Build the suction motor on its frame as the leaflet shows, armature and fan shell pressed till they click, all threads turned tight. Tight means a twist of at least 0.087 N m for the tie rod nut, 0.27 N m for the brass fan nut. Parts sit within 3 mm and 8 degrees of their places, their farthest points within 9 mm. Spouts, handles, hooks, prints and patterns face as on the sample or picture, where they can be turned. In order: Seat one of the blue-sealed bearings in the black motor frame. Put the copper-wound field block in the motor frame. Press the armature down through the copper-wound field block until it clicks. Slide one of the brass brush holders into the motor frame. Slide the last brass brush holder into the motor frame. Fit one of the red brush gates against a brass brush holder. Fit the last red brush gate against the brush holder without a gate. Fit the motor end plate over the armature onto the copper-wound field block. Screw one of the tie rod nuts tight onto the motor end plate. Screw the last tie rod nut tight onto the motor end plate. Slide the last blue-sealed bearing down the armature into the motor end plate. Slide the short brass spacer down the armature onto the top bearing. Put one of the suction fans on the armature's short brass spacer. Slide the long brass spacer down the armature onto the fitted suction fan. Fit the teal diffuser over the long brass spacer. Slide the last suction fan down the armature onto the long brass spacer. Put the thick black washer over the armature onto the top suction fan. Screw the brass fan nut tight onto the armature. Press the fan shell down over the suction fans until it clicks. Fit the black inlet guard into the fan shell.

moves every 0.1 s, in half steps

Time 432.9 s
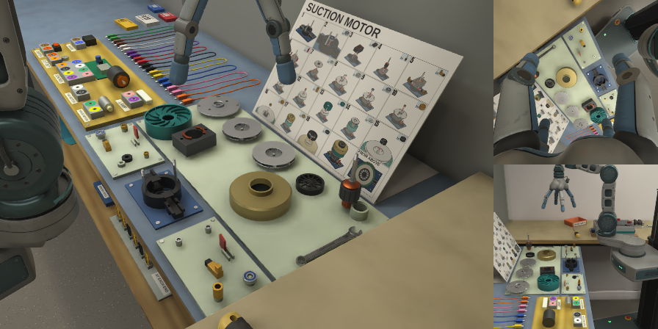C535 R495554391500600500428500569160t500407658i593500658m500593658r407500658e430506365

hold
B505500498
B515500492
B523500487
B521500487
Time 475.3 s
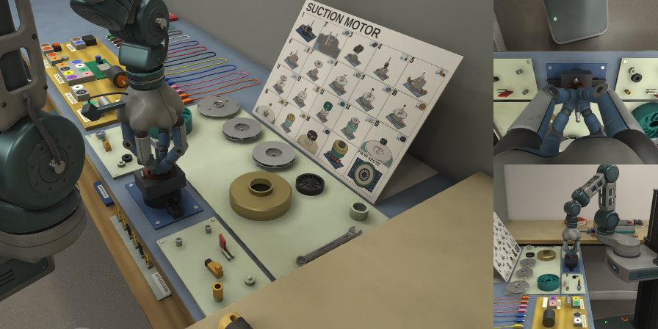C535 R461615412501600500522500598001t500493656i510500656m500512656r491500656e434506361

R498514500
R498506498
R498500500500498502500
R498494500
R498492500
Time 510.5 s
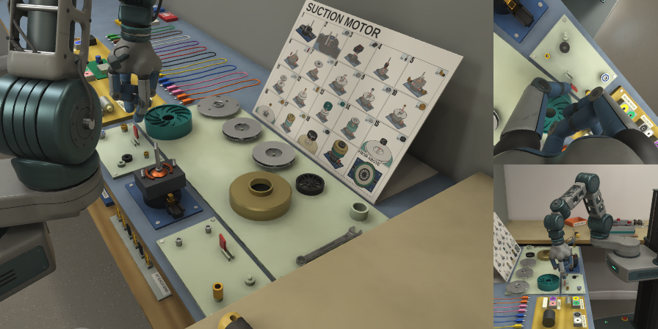C535 R439617465486599491447500584030t500475658i485500628m500524658r523500597e440515410

hold
hold
R500514498500502500500
R498528498500504500500
R498536498500504500500
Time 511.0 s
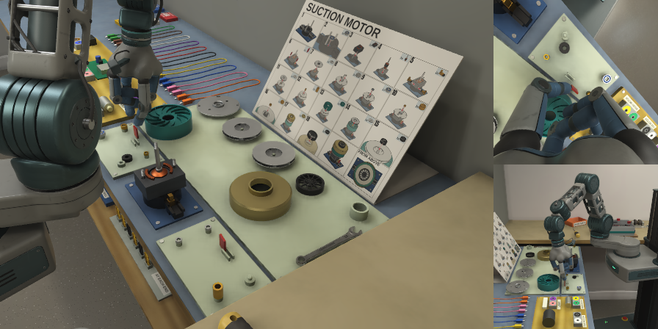C535 R439619465485599491447500585030t500475658i485500628m500524658r523500597e440516411

R500536498500504500500
R500530498
R500522500
R500512500
hold
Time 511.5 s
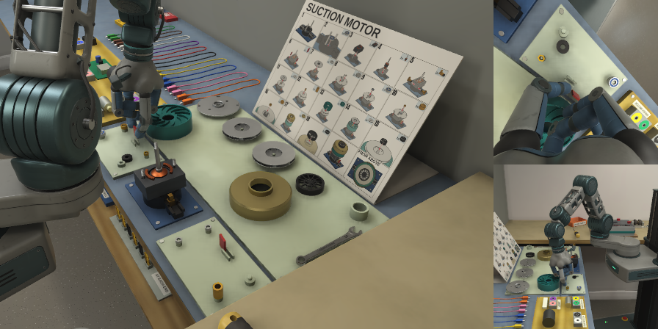C535 R439626465485598491449500586030t500475658i485500628m500524658r523500597e441518414

hold
hold
Rt500509500m500492500
hold
hold
hold
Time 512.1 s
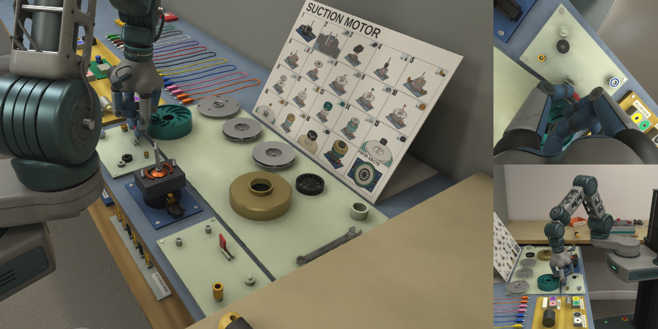C535 R439626465485599491449500586016t500483658i485500628m500518658r523500597e441518414

Rt500503499m500495499
Rt500504499m500493498
Rt500505498m500492497
Rt500506497m500490496
Rt500506496m500489494
Rt500506496
hold
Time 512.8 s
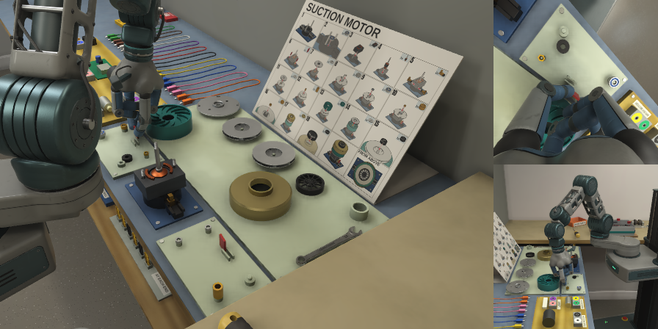C535 R439626465485599491449500586014t500484657i485500628m500517658r523500597e441518414

hold
R500484500
R501470496500494500500
R506462481502478498500
R513464466504462499500
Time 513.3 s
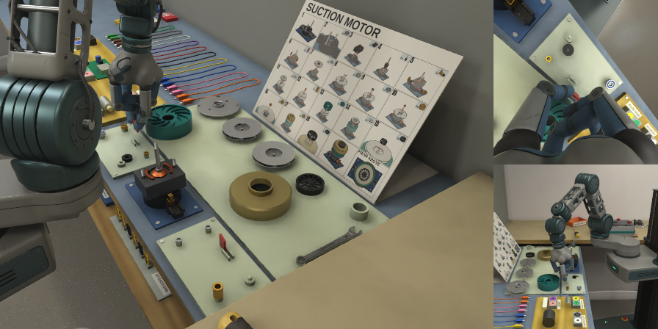C535 R440620462487599491440499580014t500483657i485500628m500517658r523500597e440516411

R518474450505444497500
R520484441505432497500
R521486435503426496500
R523486433501426496500
R523488435499426496500
